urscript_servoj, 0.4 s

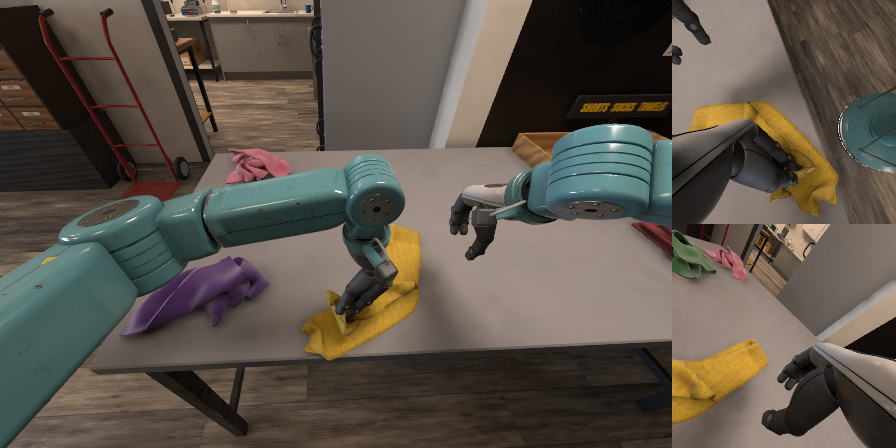R joints 117 59 -100 129 62 -75 74, 499 -220 953, 0 0 -100, 100 1 0, 42, tips 15 18 124, 21 76 125, 4 75 126. L joints 90 4 -80 91 78 -99 22, 414 -18 877, -27 54 -80, -36 71 60, 0, tips 14 -39 125, 22 -50 126, 4 -50 125. Torso joints 219. Base. Head 0 43. Camera 189 0 1278, 73 0 -68, 0 -100 0
servoj([2.0383, 1.0355, -1.7511, 2.2503, 1.0859, -1.3042, 1.2866]) # right
rq_move(142) # right
set_thumb([0.015, 0.018, 0.124]) # right
set_index([0.021, 0.076, 0.125]) # right
set_middle([0.004, 0.075, 0.126]) # right
servoj([1.5651, 0.0619, -1.3964, 1.5824, 1.3558, -1.7318, 0.3841]) # left
rq_move(255) # left
set_thumb([0.014, -0.039, 0.125]) # left
set_index([0.022, -0.050, 0.126]) # left
set_middle([0.004, -0.050, 0.125]) # left
set_torso([0.219])
set_base([0.000, 0.000, 0.0000])
set_head([0.0002, 0.7489])

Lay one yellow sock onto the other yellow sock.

servoj([2.0365, 1.0357, -1.7519, 2.2498, 1.0842, -1.3021, 1.2869]) # right
rq_move(143) # right
servoj([1.6504, -0.1655, -1.5663, 1.1760, 1.5034, -1.7714, 0.2468]) # left
set_thumb([0.019, -0.075, 0.108]) # left
set_index([0.018, -0.028, 0.114]) # left
set_middle([0.005, -0.040, 0.120]) # left
